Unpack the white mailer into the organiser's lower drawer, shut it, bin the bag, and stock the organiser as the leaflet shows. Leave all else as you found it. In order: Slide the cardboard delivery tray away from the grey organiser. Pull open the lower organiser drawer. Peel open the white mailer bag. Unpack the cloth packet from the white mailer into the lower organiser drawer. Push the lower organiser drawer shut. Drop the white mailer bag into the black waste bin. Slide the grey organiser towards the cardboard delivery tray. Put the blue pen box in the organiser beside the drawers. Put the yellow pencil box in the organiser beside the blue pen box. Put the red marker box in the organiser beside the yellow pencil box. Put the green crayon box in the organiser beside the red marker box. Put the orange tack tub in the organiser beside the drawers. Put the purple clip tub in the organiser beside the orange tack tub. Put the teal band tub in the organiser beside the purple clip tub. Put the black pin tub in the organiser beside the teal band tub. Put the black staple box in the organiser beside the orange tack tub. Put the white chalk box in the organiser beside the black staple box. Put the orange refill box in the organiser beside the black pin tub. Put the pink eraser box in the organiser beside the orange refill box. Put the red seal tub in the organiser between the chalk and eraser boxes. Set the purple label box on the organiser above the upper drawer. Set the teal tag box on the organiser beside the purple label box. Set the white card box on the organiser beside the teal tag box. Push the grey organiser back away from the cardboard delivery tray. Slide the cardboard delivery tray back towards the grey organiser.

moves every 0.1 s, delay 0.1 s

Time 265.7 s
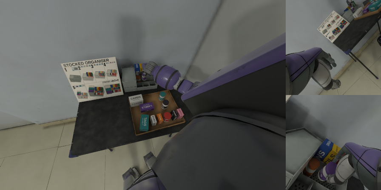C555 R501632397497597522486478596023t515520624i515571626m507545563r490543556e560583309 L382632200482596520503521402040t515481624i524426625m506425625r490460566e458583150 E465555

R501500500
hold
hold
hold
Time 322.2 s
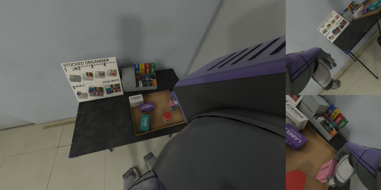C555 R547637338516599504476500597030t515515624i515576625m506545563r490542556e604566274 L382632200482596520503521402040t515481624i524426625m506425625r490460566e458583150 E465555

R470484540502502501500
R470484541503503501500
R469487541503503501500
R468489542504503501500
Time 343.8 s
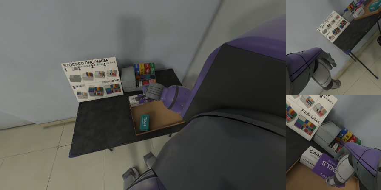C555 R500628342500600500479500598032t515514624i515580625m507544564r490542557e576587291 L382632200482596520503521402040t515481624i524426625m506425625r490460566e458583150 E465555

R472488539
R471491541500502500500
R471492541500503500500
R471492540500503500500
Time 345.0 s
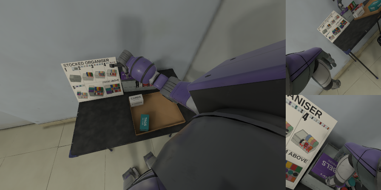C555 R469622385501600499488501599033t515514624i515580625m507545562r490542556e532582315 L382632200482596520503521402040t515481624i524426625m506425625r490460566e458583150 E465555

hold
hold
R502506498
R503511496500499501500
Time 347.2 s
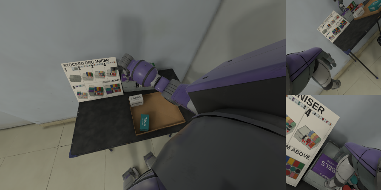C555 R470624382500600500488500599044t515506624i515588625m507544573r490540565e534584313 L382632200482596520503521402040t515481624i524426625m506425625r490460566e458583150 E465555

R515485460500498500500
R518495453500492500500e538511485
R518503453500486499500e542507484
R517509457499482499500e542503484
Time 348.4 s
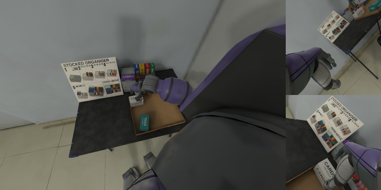C555 R487629337500600501430500572046t515505624i515588625m507544574r490540566e576583299 L382632200482596520503521402040t515481624i524426625m506425625r490460566e458583150 E465555

R512513470500481500500
R512513469499481500500
R511512470499481500500
R512513470500481500500
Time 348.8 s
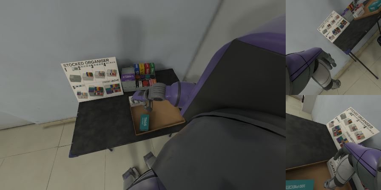C555 R492634324500600501413500548046t515505624i515588625m507544574r490540566e586576297 L382632200482596520503521402040t515481624i524426625m506425625r490460566e458583150 E465555

R512513471500481500500
R512513469499481500500
R512512470499482500500
R510511476500485500500
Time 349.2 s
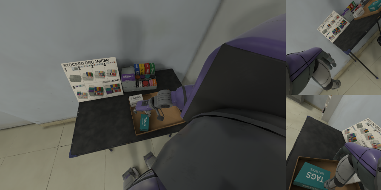C555 R498640311500600501402500522046t515505624i515588625m507544574r490540566e591569298 L382632200482596520503521402040t515481624i524426625m506425625r490460566e458583150 E465555

R507508482500489500500
R503504491499495500500
R501501497
hold
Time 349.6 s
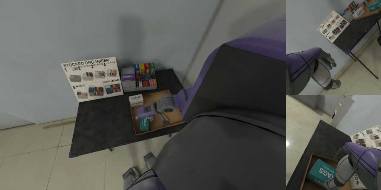C555 R500643304500600500400500509046t515505624i515588625m507544574r490540566e593566299 L382632200482596520503521402040t515481624i524426625m506425625r490460566e458583150 E465555

R500500500500500500500
R500502500
R501510499500499500500
R502518499
R502520500
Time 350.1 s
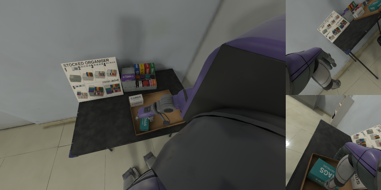C555 R501646304500600500400500508046t515505624i515588625m507544574r490540566e592567298 L382632200482596520503521402040t515481624i524426625m506425625r490460566e458583150 E465555

R501518500
R500511500
hold
hold
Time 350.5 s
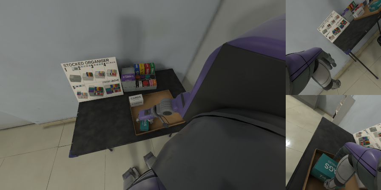C555 R501652304500600500400500508046t515505624i515588625m507544574r490540566e591570297 L382632200482596520503521402040t515481624i524426625m506425625r490460566e458583150 E465555

Rt500503500i500497500
Rt500505500i500495500
hold
Rt500505500i500495500
Rt500504500i500495500
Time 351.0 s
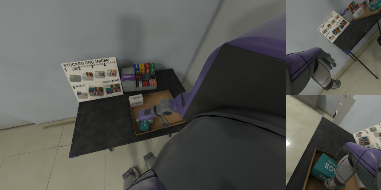C555 R501652304500600500400500508040t515509624i515584625m507544574r490540566e591570297 L382632200482596520503521402040t515481624i524426625m506425625r490460566e458583150 E465555

Rt500504500i500495500
Rt500503500i500495500
Rt500501500i500498500
Rt500505500i501494500m500500499r500500498
Rt500508499i501492499m500500497r500500497
hold
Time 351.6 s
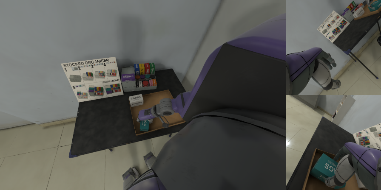C555 R501652304500600500400500508035t515512624i515579626m507544574r490540566e591570297 L382632200482596520503521402040t515481624i524426625m506425625r490460566e458583150 E465555

Rt501510499i501491499m500500497r500500497
Rm500500497r500500497
R500500500m500500497
Rm500500497r500500497
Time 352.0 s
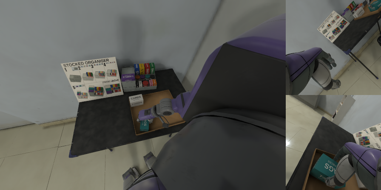C555 R501652304500600500400500508033t515513624i515578625m507544569r490540561e591570297 L382632200482596520503521402040t515481624i524426625m506425625r490460566e458583150 E465555

R499498502
R497490510m500500497r500501497
R493479520
R490469528
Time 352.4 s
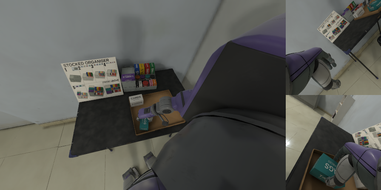C555 R499647308500600500400500508033t515513624i515578625m507544565r490541558e591568300 L382632200482596520503521402040t515481624i524426625m506425625r490460566e458583150 E465555

R488465533m500501498r500501498
R487463535
R487462536
R487463536m500500499r500501499
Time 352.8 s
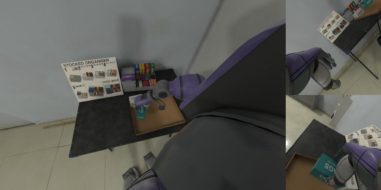C555 R494632323500600500400500508034t515513624i515578625m507545564r490542556e588561309 L382632200482596520503521402040t515481624i524426625m506425625r490460566e458583150 E465555

R487465537500502500500
R486467539500506500500
R486471541500510500500
R486477541500514500500
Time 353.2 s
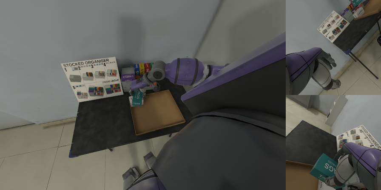C555 R488617340500600500401500516033t515513624i515579625m507545563r490543555e582560315 L382632200482596520503521402040t515481624i524426625m506425625r490460566e458583150 E465555

R486483539500516500500
R486487537501518500500
R488491533501518500500
R489494530501519500500
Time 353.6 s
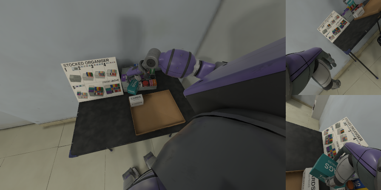C555 R482612356500600500409500540033t515513624i515579625m507545563r490543555e574564319 L382632200482596520503521402040t515481624i524426625m506425625r490460566e458583150 E465555

R491497527500518500500
R491498525500518500500
R491498525501518500500
R491498525501518500500
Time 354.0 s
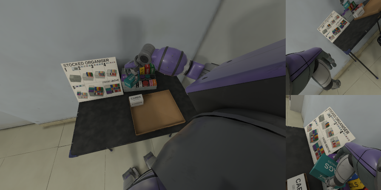C555 R479611366500600499421500561033t515513624i515579625m507545563r490543555e567566320 L382632200482596520503521402040t515481624i524426625m506425625r490460566e458583150 E465555

R491498525501518500500
R491499524501518500500
R491499525501519500500
R491498525500518500500
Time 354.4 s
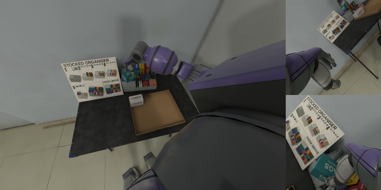C555 R475610377500600500440500580033t515513624i515579625m507545563r490543555e558569322 L382632200482596520503521402040t515481624i524426625m506425625r490460566e458583150 E465555

R491499526500518500500
R491500526501518500500
R491500526501518500500
R491501526501518500500
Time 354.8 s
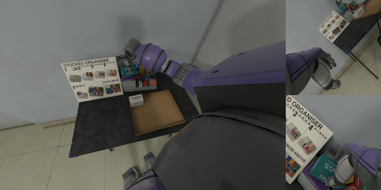C555 R471610388500600500465500593033t515513624i515579625m507545563r490543555e545570324 L382632200482596520503521402040t515481624i524426625m506425625r490460566e458583150 E465555

R491503525501517500500
R493506519500513500500
R495507513500509500500
R497505507
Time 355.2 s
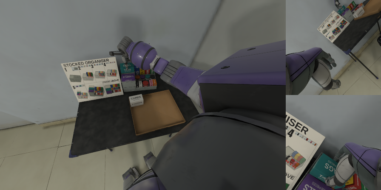C555 R467612398499600499488501599033t515513624i515579625m507545563r490543555e530568325 L382632200482596520503521402040t515481624i524426625m506425625r490460566e458583150 E465555

R499501502501501500500
hold
Rt502509499i500491499
R500502500500500499500
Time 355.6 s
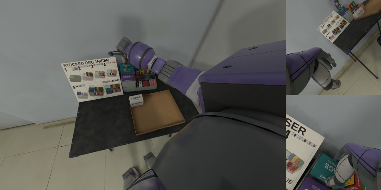C555 R467613398499600500489500599033t515513624i515579625m507545563r490543555e529568325 L382632200482596520503521402040t515481624i524426625m506425625r490460566e458583150 E465555

R500511500
R500519500501500498500
R501520500
R500515499
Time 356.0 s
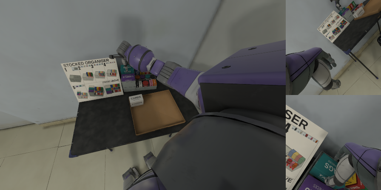C555 R467619398502600501489499599033t517513624i514578625m507545563r490543555e527569324 L382632200482596520503521402040t515481624i524426625m506425625r490460566e458583150 E465555

R500511497500500500500t499509499
R501508496t499507500i501493500e503501500
R501504497t500502500i500498500
Rt501499500i500501500
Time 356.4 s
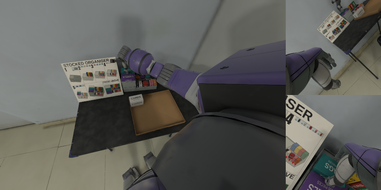C555 R467623397502600501489499599034t516513624i515579626m507545563r490543555e527570324 L382632200482596520503521402040t515481624i524426625m506425625r490460566e458583150 E465555

Rt501499500
Rt501498500i500501500
Rt500497500i500502500
Rt500496500i500503500
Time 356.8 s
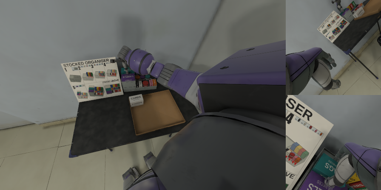C555 R468623397502600501489499599037t517511624i514581625m507545563r490543555e528570324 L382632200482596520503521402040t515481624i524426625m506425625r490460566e458583150 E465555

Rt500498500
Rt499499500i500502500m500499505r500498504
Rt499501500m500500506r500497506
Rm500500507r500497507
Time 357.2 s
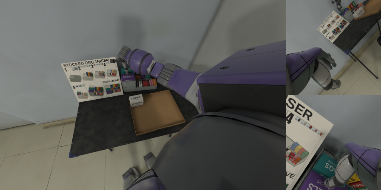C555 R468623397502600501489499599040t516508624i514584625m507544565r490542557e528570324 L382632200482596520503521402040t515481624i524426625m506425625r490460566e458583150 E465555

Rm500500506r500499506
Rm500499505r500500505
Ri501500500r500501503
hold
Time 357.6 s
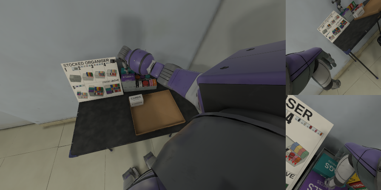C555 R468623397502600501489499599039t516509624i515584625m507543573r490540565e528570324 L382632200482596520503521402040t515481624i524426625m506425625r490460566e458583150 E465555

R500498499t499497500i500503500
R501489497t500495500i500505500m500500501
R503479493
R508480479
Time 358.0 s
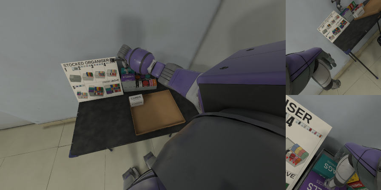C555 R468619396502600501489499599044t515506624i515587625m507543574r490540566e529570324 L382632200482596520503521402040t515481624i524426625m506425625r490460566e458583150 E465555

R513486463t500499500
R516494454499499501500
R517500451499498502500
R517511453498497503500e539512485
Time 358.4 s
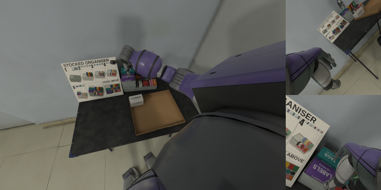C555 R474614378500600501487499599046t515504624i515589625m507543574r490540566e545576320 L382632200482596520503521402040t515481624i524426625m506425625r490460566e458583150 E465555

R517521454498496505500e540511482
R516527457498495506500e539510479
R516529458498495507500e537508477
R515531460498495507500
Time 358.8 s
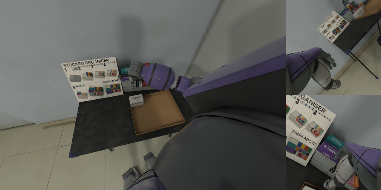C555 R480623361493600499482499598046t515504624i515589625m507543574r490540566e558579314 L382632200482596520503521402040t515481624i524426625m506425625r490460566e458583150 E465555

R514531464498495506500
R510529475498496504500
R505524486
R502514495
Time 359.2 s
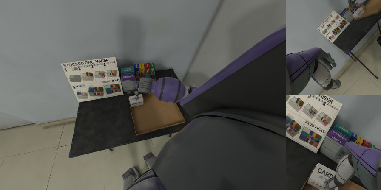C555 R485637347485599496475500597046t515504624i515589625m507543574r490540566e571582304 L382632200482596520503521402040t515481624i524426625m506425625r490460566e458583150 E465555

hold
hold
hold
R499510500500500501500
R499520499
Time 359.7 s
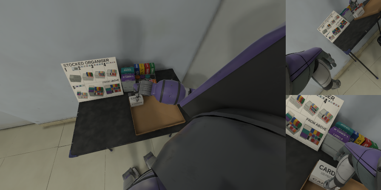C555 R485638347485599496476500597046t515504624i515589625m507543574r490540566e571583303 L382632200482596520503521402040t515481624i524426625m506425625r490460566e458583150 E465555

R500522499
R500518500
R500511500
hold
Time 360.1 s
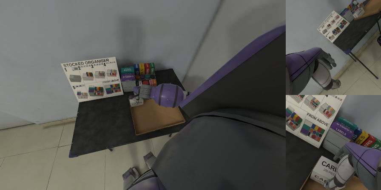C555 R485647347485599496475500597046t515504624i515589625m507543574r490540566e569586300 L382632200482596520503521402040t515481624i524426625m506425625r490460566e458583150 E465555

hold
R500500500t500503500i500497500
Rt500506500i500495500
hold
Rt500505500i500495500
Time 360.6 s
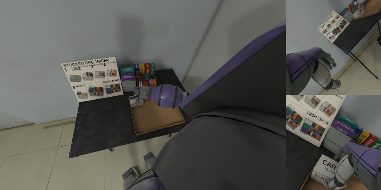C555 R485647347485599496476500597041t515508624i515585625m507543574r490540566e569586300 L382632200482596520503521402040t515481624i524426625m506425625r490460566e458583150 E465555

Rt500504500i500495500
Rt500504500i500495500
Ri500495500
Rt499500500i500499500
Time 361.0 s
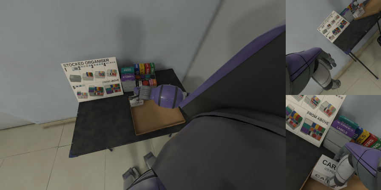C555 R485647347485599496476500597034t515512624i515580626m507543574r490540566e569586300 L382632200482596520503521402040t515481624i524426625m506425625r490460566e458583150 E465555

Rt500504500i500495500m500500499r500500499
Rt501508499i501492499m500500497r500500497
hold
Rt501510499i501491499m500500497r500500497
Rm500500497r500500497
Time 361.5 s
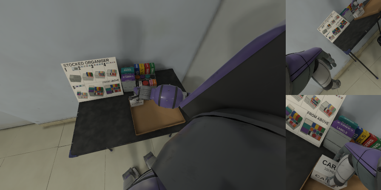C555 R485647347485599496476500597033t515513624i515579625m507543572r490540563e569586300 L382632200482596520503521402040t515481624i524426625m506425625r490460566e458583150 E465555

Rm500500497
Rm500500497r500500497
R500498500
R500485500m500500497r500501497e504493507
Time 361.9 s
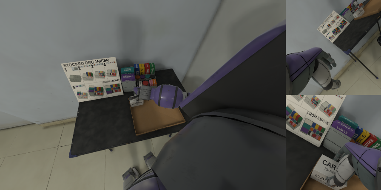C555 R485647347485599496476500597033t515513624i515579625m507543568r490540560e569585300 L382632200482596520503521402040t515481624i524426625m506425625r490460566e458583150 E465555

R500470500
R500458500i500491499m500500497r500501498
R500451500
R500447500m500501498r500501499
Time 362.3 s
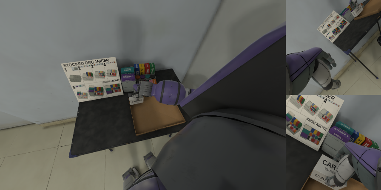C555 R485636347485599496476500597033t515513624i515579625m507543565r490541557e572582303 L382632200482596520503521402040t515481624i524426625m506425625r490460566e458583150 E465555

R500447501
R498450506e498484518
R496454513e493485520
R492468528500501500500e485491518
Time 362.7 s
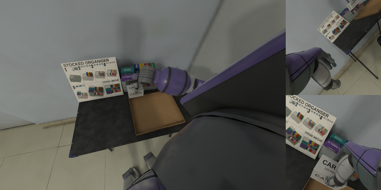C555 R485611348485599496476500597033t515513624i515579625m507544564r490542556e572574312 L382632200482596520503521402040t515481624i524426625m506425625r490460566e458583150 E465555

R488482542500502500500e477496517
R485487549500503500500e472496517
R485490549500503500500
R486489549500503500500
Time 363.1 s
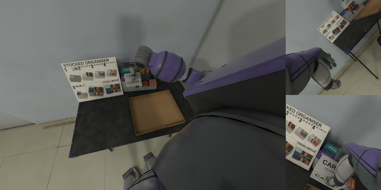C555 R480604363485599496478500598033t515513624i515579625m507544564r490542556e564572317 L382632200482596520503521402040t515481624i524426625m506425625r490460566e458583150 E465555

R486490549501503500500
R486489550501503500500
R486490549501503500500
R485490549501503500500
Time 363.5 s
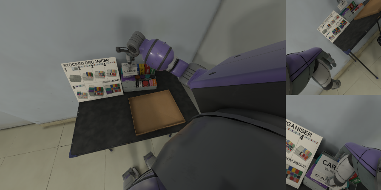C555 R474599384485599496482501598033t515513624i515579625m507544564r490542556e549569324 L382632200482596520503521402040t515481624i524426625m506425625r490460566e458583150 E465555

R485492549501503500500
R486498547501503500500
R488508542502503500500
R493526525t499509499m500501499r500501499
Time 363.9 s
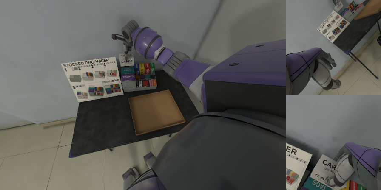C555 R467596405484599496486502599033t515513624i515579625m507544564r490542556e532560330 L382632200482596520503521402040t515481624i524426625m506425625r490460566e458583150 E465555

R498541509
R501540501
R501530500
R500515500
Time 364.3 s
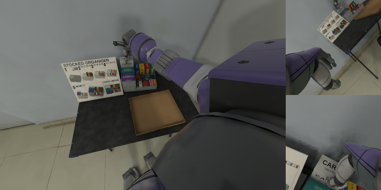C555 R466611412484599498487500599034t514513624i515579625m507545563r490543555e522560328 L382632200482596520503521402040t515481624i524426625m506425625r490460566e458583150 E465555

hold
hold
R501500500
hold
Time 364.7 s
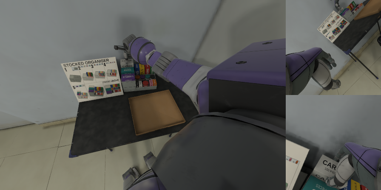C555 R466614412484599498488500599034t514513624i515579625m507545563r490543555e522561328 L382632200482596520503521402040t515481624i524426625m506425625r490460566e458583150 E465555

hold
R500501500500501500500
R499503499
R499505498500502500500
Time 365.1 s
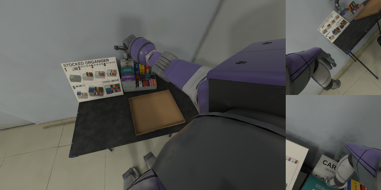C555 R466614412484599498488500599034t514513624i515579625m507545563r490543555e522561328 L382632200482596520503521402040t515481624i524426625m506425625r490460566e458583150 E465555

R499505499
R500505500
R500504500t501509499
hold
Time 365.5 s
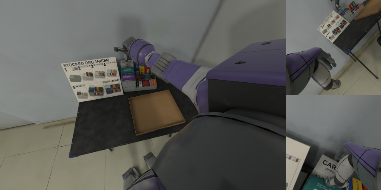C555 R466617411484599499490500599034t514513624i515579625m507545563r490543555e521562327 L382632200482596520503521402040t515481624i524426625m506425625r490460566e458583150 E465555

hold
hold
R500502500
R500505499t501507500i501493500
